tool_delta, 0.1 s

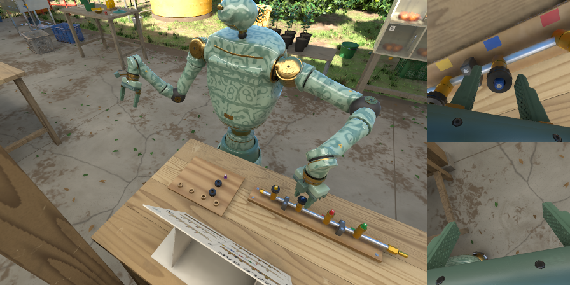R -477 649 1062, -29 88 -38, -80 0 60, 110. L 321 690 456, 0 100 -1, 39 0 -92, 44. Base. Camera 791, 0 67 74, 100 0 0

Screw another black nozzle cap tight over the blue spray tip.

R500500500 L501500499500500456500 B500500500
